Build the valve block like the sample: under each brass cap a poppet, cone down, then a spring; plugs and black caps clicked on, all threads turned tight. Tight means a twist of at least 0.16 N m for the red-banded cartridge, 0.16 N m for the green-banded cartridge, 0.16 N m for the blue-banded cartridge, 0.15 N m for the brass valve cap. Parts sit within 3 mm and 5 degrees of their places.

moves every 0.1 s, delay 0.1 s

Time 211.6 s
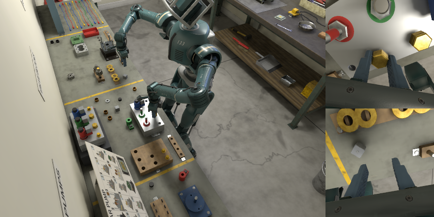C548 R427767594501600500457500590045e451704664 L484773479499600500535500594029e536687434

L501501499500558500500
L501501499500558499500e498498501
L501501499500558499500
L501501499500558499500e499497500
L501501499500558500500
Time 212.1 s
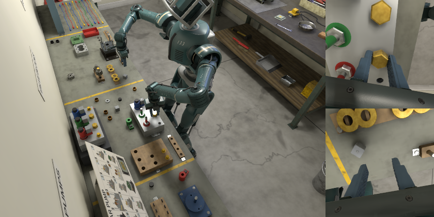C548 R428767594501600500457500590045e451704664 L484773479499600500599501512029e536687434

L501501499500558500500
L501501499500558499500e501506499
L501501499500558499500
L501501499500558500500
L501501499500558500500e499497501
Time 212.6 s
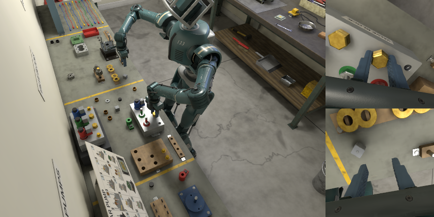C548 R427767594501600500457500590045e451704664 L484773479499600500557501417029e537688433

L500501499500557500500
L500501499500557500500
L500501499500557500500e498497501
L500501499500541500500
L500501499500518500500
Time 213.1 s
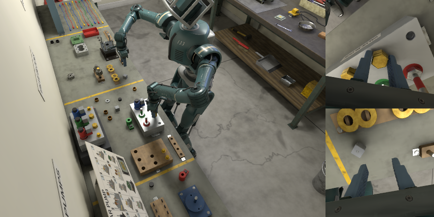C548 R427767594500600500457500590045e451704664 L484773479499600500457499410029e536687434

hold
hold
L500501499500499499510
L500501499500499499508
L500500500500499500500
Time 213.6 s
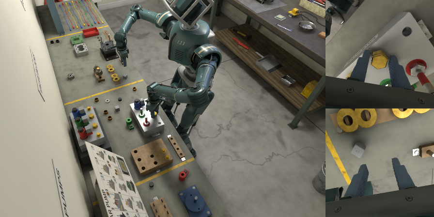C548 R428767594501600500457500590045e451704664 L484773479500600500450500414039e536687434

L500500501500483501500
L500500500500459500500
L500500500500446500500e502501499
L500500500500443500500
L500499501500442500500
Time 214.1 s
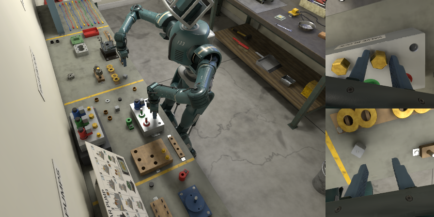C548 R428767594501600500457500590045e451704664 L484773479499600500508500400037e536687434

L500500500499442500500e499500500
L500500500499442500500
L500500500500442500500
L500500500500442500500
L500500500500442499500e500502500
